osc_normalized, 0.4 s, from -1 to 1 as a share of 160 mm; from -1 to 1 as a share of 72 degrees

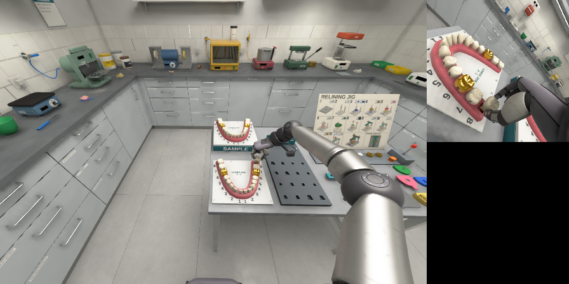R 589 -202 57, -1 0 -100, 21 98 0, 14, tips 13 20 104, 13 55 105, 6 38 53, -8 36 47. Base. Camera 136 0 566, 74 1 -67, 2 -100 0

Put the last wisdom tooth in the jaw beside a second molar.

[-0.005, 0.002, -0.002, 0.000, 0.000, 0.000, 1.00, 0.000, 0.000, 0.000, 0.000, 0.000, 0.000, 0.000, 0.000, 0.000, 0.000, 0.000, 0.000, 0.000, 0.000, 0.000]
